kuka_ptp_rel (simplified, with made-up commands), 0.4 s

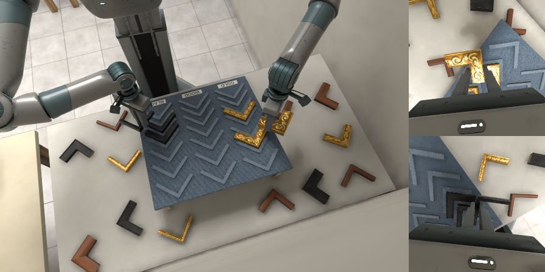R joints 75 21 -107 128 -125 84 -28, 420 -42 120, 16 1 -99, -63 -77 -11, 13. L joints 68 69 -85 113 -110 74 96, 543 424 166, 15 1 -99, 76 -64 11, 38. Torso joints 893. Base. Camera 903 122 1086, -36 6 -93, 20 98 -2

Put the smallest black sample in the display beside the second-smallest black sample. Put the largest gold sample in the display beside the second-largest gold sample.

R: PTP_REL {A1 -4.11, A2 -9.10, A3 -1.60, A4 -3.07, A5 -3.83, A6 3.63, A7 6.46}
R: GRIP(0.0)
L: PTP_REL {A1 0.15, A2 -10.36, A3 0.75, A4 -7.33, A5 -2.66, A6 0.97, A7 2.31}
L: GRIP(28.2)
SET_torso({t1 -1.2})
